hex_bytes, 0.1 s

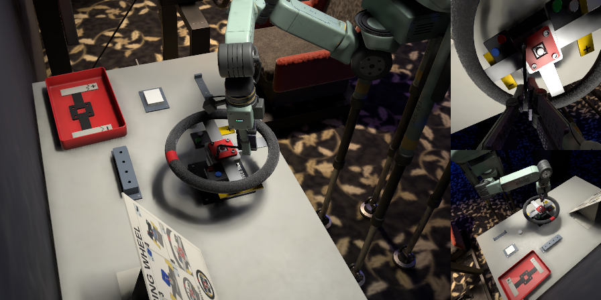R 81 838 835, 15 99 -1, 16 -2 99, 4. Base. Camera 1844, 3 71 70, 100 -4 0

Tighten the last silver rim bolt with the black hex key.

8017F38008057FE854FFE800800800
